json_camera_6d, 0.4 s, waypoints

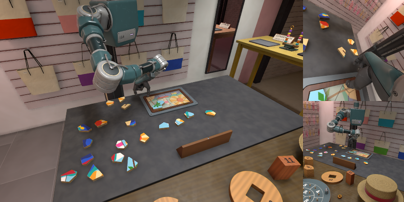R -57 -40 928, 3 82 57, -97 -11 20, 37, tips 15 11 125, 15 82 126, 6 43 74, -10 40 65, -21 39 58. Base. Camera 562, -3 -82 -58
{"arm": {"position": [-0.057, -0.040, 0.928], "rotation": [-0.226, 0.563, -0.795, -0.974, -0.106, 0.202], "gripper": 0.037, "thumb": [0.015, 0.011, 0.125], "index": [0.015, 0.082, 0.126], "middle": [0.006, 0.043, 0.074], "ring": [-0.010, 0.040, 0.065], "little": [-0.021, 0.039, 0.058]}, "base": [0.000, 0.000, 0.000]}

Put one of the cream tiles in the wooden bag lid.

{"arm": {"position": [-0.172, -0.036, 0.964], "rotation": [0.304, 0.537, -0.787, -0.952, 0.193, -0.237], "gripper": 0.037, "thumb": [0.015, 0.011, 0.125], "index": [0.015, 0.082, 0.126], "middle": [0.006, 0.043, 0.073], "ring": [-0.010, 0.040, 0.066], "little": [-0.021, 0.038, 0.059]}, "base": [0.000, 0.000, 0.000]}
